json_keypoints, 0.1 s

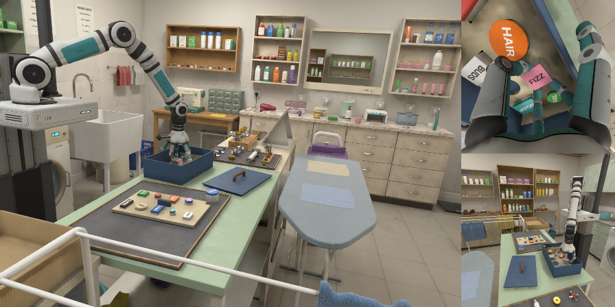R 415 465 46, 0 -1 -100, 8 100 -1, 43, tips 0 -31 147, 90 -29 145, 17 23 146, -17 23 146, -89 -29 146. Base. Camera 1086 -906 519, -27 92 -27, 95 30 7
{"arm": {"points": [415.7, 465.4, 166.2, 413.0, 433.4, 46.4, 418.0, 496.0, 46.0], "thumb": [0.0, -31.2, 146.9], "index": [89.6, -29.4, 144.8], "middle": [17.4, 22.8, 145.9], "ring": [-17.2, 22.5, 146.2], "little": [-89.0, -28.8, 145.6]}, "base": [0.0, 0.0, 0.000]}

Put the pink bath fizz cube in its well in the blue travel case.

{"arm": {"points": [416.2, 465.4, 162.8, 414.1, 441.0, 42.9, 417.9, 488.5, 42.7], "thumb": [0.0, -18.4, 141.3], "index": [89.2, -29.4, 144.9], "middle": [18.2, 15.8, 143.7], "ring": [-17.2, 12.6, 142.3], "little": [-88.9, -28.9, 145.6]}}
